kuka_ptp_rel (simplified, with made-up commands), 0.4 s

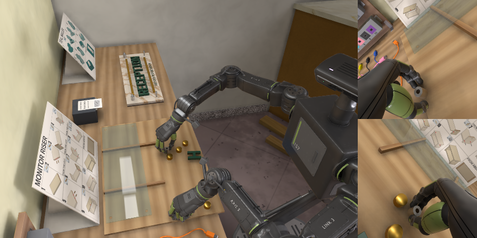R joints 79 60 -83 97 72 -53 21, 551 -288 29, 0 0 -100, 94 34 0, 12, tips 15 33 124, 24 59 125, 6 61 125, -10 43 56, -22 42 51. L joints 77 25 -81 97 43 -82 73, 549 40 30, 0 0 -100, -100 -1 0, 32, tips 15 -23 125, 24 -71 126, 7 -70 126, -10 -40 66, -21 -39 59. Torso joints 330. Base. Camera 698 617 984, -16 -74 -65, -98 20 1

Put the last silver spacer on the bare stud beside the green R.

R: GRIP(0.0)
L: GRIP(19.7)
L: SET_thumb({thumb_x -0.2, thumb_y -6.1, thumb_z 0.0})
L: SET_index({index_x 0.0, index_y 6.1, index_z 0.0})
L: SET_middle({middle_x 0.0, middle_y 6.1, middle_z 0.0})
